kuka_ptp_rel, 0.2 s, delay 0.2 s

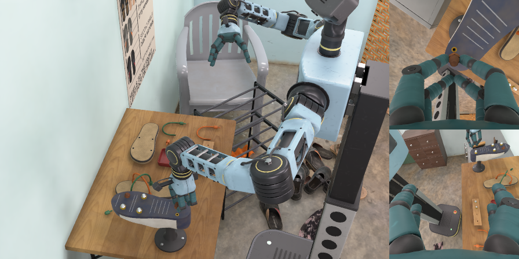R joints 48 51 -35 108 -55 88 -135, 389 -101 418, -30 80 -51, 95 24 -19, 112, tips 19 -66 131, 19 66 131, -19 66 131, -19 -66 131. L joints 25 96 -43 118 -94 72 -18, 359 413 213, 0 0 -100, 72 -69 0, 14, tips 18 15 131, 19 -15 131, -19 -8 128, -19 7 129. Torso joints 866. Base. Camera -13 1266 1341, 27 -70 -66, -93 -37 0

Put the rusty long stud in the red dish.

L: PTP_REL {A1 0.02, A2 0.04, A3 -0.02, A4 0.19, A5 -0.14, A6 -0.33, A7 0.45}
L: GRIP(0.0)
